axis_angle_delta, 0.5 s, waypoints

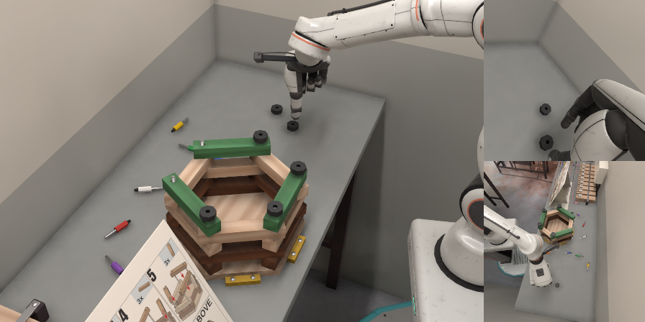R 475 -370 85, -2 2 -100, 11 -99 -2, 26, tips 21 33 177, 21 100 178, 9 62 105, -14 57 94, -30 56 84. Base. Camera 424 879 969, 11 -75 -65, -99 -15 0

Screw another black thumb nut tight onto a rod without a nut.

position: 0.1 -0.5 -3.0; rotation: -0.62 -0.72 0.31 1.2; gripper: 2.6; thumb: -0.1 0.0 0.0; index: 0.0 -0.1 0.0; middle: 0.0 0.0 0.0; ring: 0.0 0.0 -0.1; little: 0.0 0.0 0.0
base: 0.0 0.1 0.0
